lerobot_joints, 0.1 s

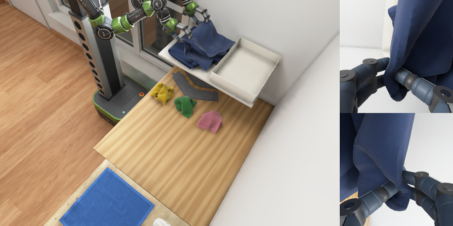R joints -39 15 110 -25 -97 19, 621 53 456, 96 7 -26, 25 21 95, 0, tips 0 -4 143, 12 12 146, -12 14 147. L joints 6 3 126 7 -96 -5, 623 237 457, 96 -7 -28, -29 -4 -96, 1, tips 0 4 142, 12 -14 146, -12 -13 145. Torso joints 832. Base. Camera 1067 -795 1241, -27 44 -85, 81 59 5
{"right_j1.pos": -38.6, "right_j2.pos": 14.7, "right_j3.pos": 109.5, "right_j4.pos": -25.4, "right_j5.pos": -97.0, "right_j6.pos": 19.0, "right_grip.pos": 0, "right_thumb_x.pos": 0.0, "right_thumb_y.pos": -4.0, "right_thumb_z.pos": 143.0, "right_index_x.pos": 11.5, "right_index_y.pos": 12.3, "right_index_z.pos": 145.6, "right_middle_x.pos": -11.5, "right_middle_y.pos": 14.3, "right_middle_z.pos": 146.8, "left_j1.pos": 5.5, "left_j2.pos": 3.2, "left_j3.pos": 126.0, "left_j4.pos": 7.5, "left_j5.pos": -96.2, "left_j6.pos": -4.7, "left_grip.pos": 0, "left_thumb_x.pos": 0.0, "left_thumb_y.pos": 4.4, "left_thumb_z.pos": 141.9, "left_index_x.pos": 11.5, "left_index_y.pos": -13.9, "left_index_z.pos": 146.1, "left_middle_x.pos": -11.5, "left_middle_y.pos": -12.5, "left_middle_z.pos": 144.9, "t1.pos": 832.3, "forward.pos": 0.0, "left.pos": 0.0, "turn_left.pos": 0.0}

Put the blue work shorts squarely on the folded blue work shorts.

{"right_j1.pos": -40.1, "right_j2.pos": 12.3, "right_j3.pos": 110.8, "right_j4.pos": -25.3, "right_j5.pos": -98.0, "right_j6.pos": 21.1, "right_grip.pos": 0, "right_thumb_x.pos": 0.0, "right_thumb_y.pos": 21.4, "right_thumb_z.pos": 126.2, "right_index_x.pos": 11.5, "right_index_y.pos": -9.6, "right_index_z.pos": 134.8, "right_middle_x.pos": -11.5, "right_middle_y.pos": -10.5, "right_middle_z.pos": 134.9, "left_j1.pos": 5.9, "left_j2.pos": -0.2, "left_j3.pos": 127.4, "left_j4.pos": 7.8, "left_j5.pos": -95.7, "left_j6.pos": -4.9, "left_grip.pos": 0, "left_thumb_x.pos": 0.0, "left_thumb_y.pos": -18.2, "left_thumb_z.pos": 127.7, "left_index_x.pos": 11.5, "left_index_y.pos": 8.5, "left_index_z.pos": 134.8, "left_middle_x.pos": -11.5, "left_middle_y.pos": 7.4, "left_middle_z.pos": 135.3, "t1.pos": 832.3, "forward.pos": 0.0, "left.pos": 0.0, "turn_left.pos": 0.0}
